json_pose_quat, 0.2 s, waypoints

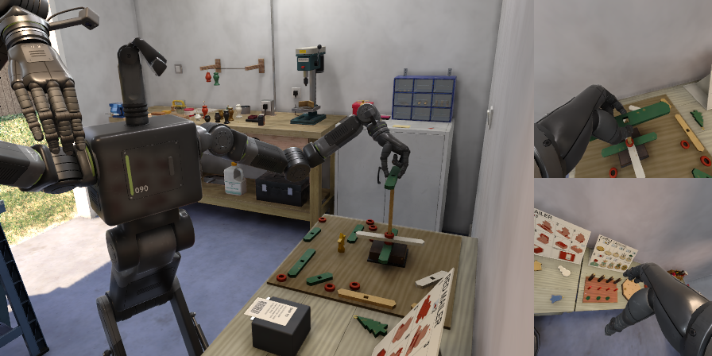R 439 -261 603, 0 0 -100, 100 0 0, 96, tips 15 -12 123, 21 106 124, 4 106 125, -13 107 122, -28 104 102. L 346 673 302, 26 -43 -87, -86 -51 0, 13, tips 15 -26 124, 15 -63 125, 6 -45 62, -10 -43 56, -22 -42 51. Base. Camera 1117 -381 739, -77 55 -33, 60 80 -4
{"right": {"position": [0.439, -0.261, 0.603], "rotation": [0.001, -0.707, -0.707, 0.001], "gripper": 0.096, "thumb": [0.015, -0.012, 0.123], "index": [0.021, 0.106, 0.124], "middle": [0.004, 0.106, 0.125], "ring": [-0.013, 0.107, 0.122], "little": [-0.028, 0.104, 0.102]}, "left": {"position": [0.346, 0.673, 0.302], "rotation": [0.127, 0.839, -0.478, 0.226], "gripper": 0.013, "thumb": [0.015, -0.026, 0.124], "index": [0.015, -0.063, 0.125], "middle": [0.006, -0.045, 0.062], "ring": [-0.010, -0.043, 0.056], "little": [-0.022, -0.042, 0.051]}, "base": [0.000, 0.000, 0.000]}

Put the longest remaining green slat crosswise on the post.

{"right": {"position": [0.439, -0.262, 0.603]}, "left": {"position": [0.346, 0.673, 0.296], "gripper": 0.000, "thumb": [0.016, -0.043, 0.119], "index": [0.018, -0.046, 0.119], "middle": [0.006, -0.044, 0.063]}}
